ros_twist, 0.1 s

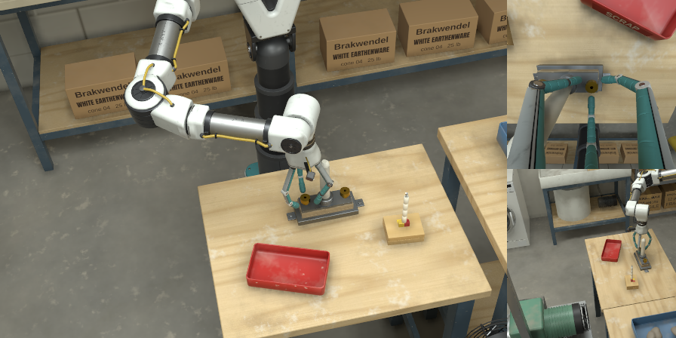R 499 -62 63, 0 0 -100, -57 -82 0, 45, tips 0 -29 200, 25 14 199, -25 14 199. Camera 1693 -390 1519, -67 12 -73, 26 96 -8

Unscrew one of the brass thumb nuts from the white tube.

twist: {linear: {x: 0.000, y: 0.000, z: 0.000}, angular: {x: 0.00, y: 0.00, z: -0.87}}
gripper: {position: 0.035}
thumb: {thumb_x: 0.000, thumb_y: 0.000, thumb_z: 0.000}
index: {index_x: 0.000, index_y: 0.000, index_z: 0.000}
middle: {middle_x: 0.000, middle_y: 0.000, middle_z: 0.000}
